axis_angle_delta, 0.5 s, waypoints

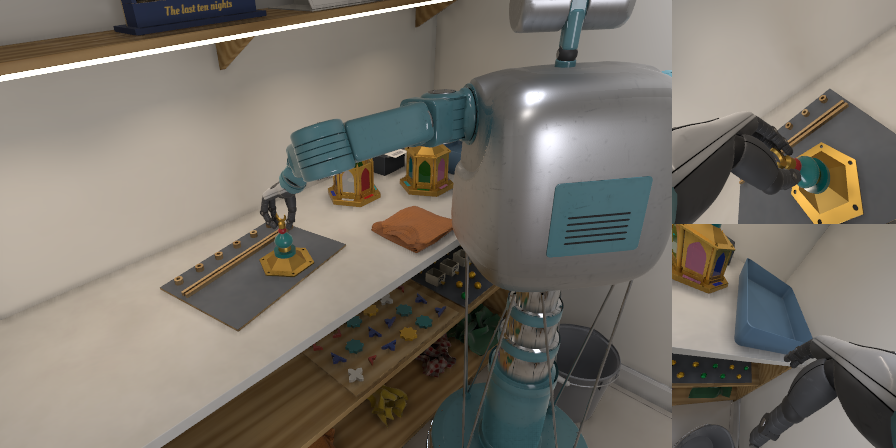R 398 -253 142, 0 0 -100, 100 0 0, 96, tips 15 -12 123, 21 106 124, 4 106 125. L 206 599 129, 0 -1 -100, -56 -83 1, 22, tips 15 -28 124, 21 -66 126, 4 -65 125. Base. Camera -878 512 733, 87 -4 -50, -8 -100 -6

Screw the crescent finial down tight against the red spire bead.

right position: 0.0 0.0 0.0
left position: 0.1 0.2 0.1; rotation: 0.01 0.00 1.00 60.1; gripper: 2.3; thumb: 0.0 0.0 0.0; middle: 0.0 0.0 0.0
base: 0.0 0.0 0.0
